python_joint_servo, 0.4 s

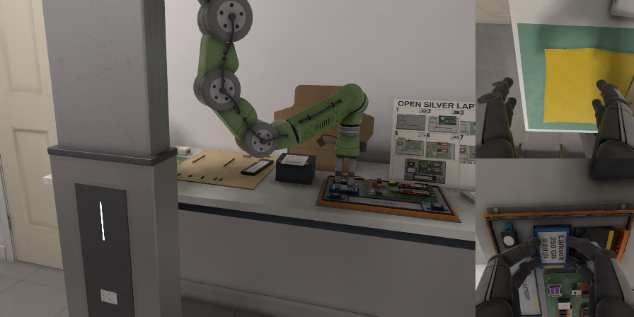R joints 51 -7 35 86 118 151 64, 322 -497 839, 0 0 -100, 100 3 0, 38, tips 18 -28 146, 18 26 146, -18 26 147, -18 -31 146. L joints 30 -24 77 65 105 165 167, 406 384 935, 0 0 -100, 5 -100 0, 126, tips 18 74 147, 18 -74 147, -18 -74 147, -18 74 147. Torso joints 713. Base. Camera -844 -563 1220, 91 32 -26, 33 -94 1
right.servo_j([0.896, -0.120, 0.603, 1.506, 2.052, 2.635, 1.123])
right.gripper.move(0.038)
right.move_thumb(0.018, -0.028, 0.146)
right.move_index(0.018, 0.026, 0.146)
right.move_middle(-0.018, 0.026, 0.147)
right.move_ring(-0.018, -0.031, 0.146)
left.servo_j([0.526, -0.412, 1.342, 1.138, 1.829, 2.881, 2.921])
left.gripper.move(0.126)
left.move_thumb(0.018, 0.074, 0.147)
left.move_index(0.018, -0.074, 0.147)
left.move_middle(-0.018, -0.074, 0.147)
left.move_ring(-0.018, 0.074, 0.147)
torso.move(0.713)
base.move(0.000, 0.000, 0.000)

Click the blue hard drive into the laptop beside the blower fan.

right.servo_j([0.896, -0.131, 0.646, 1.487, 2.016, 2.678, 1.089])
right.gripper.move(0.049)
right.move_thumb(0.018, -0.032, 0.147)
right.move_index(0.018, 0.032, 0.147)
right.move_middle(-0.018, 0.032, 0.147)
right.move_ring(-0.018, -0.032, 0.146)
left.servo_j([0.525, -0.410, 1.339, 1.139, 1.830, 2.880, 2.923])
